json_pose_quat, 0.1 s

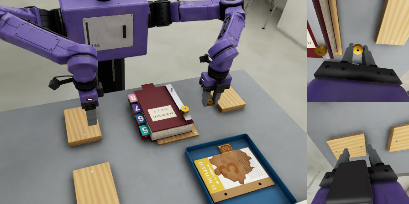R 470 -142 106, 0 0 -100, 100 0 0, 58. L 499 285 81, 0 0 -100, 12 99 0, 29. Base. Camera 1090 -183 726, -68 28 -68, 33 94 6
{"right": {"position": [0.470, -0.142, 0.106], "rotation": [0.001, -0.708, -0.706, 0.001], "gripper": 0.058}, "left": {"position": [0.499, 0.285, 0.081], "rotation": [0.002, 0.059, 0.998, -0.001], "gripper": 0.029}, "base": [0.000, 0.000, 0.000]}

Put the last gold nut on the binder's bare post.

{"left": {"position": [0.454, 0.240, 0.110], "rotation": [-0.001, -0.206, 0.979, -0.002], "gripper": 0.000}}
